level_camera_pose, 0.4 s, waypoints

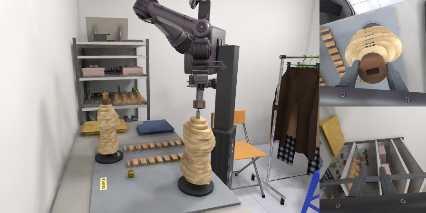R 228 217 1696, -100 1 4, -1 -100 0, 24. L 161 190 862, 0 100 1, -9 1 -100, 48. Base. Camera 580, 0 23 97, 100 0 0
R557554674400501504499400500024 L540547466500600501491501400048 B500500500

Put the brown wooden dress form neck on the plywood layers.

R557554674400501504499400501024 L540552465500600501491501400039
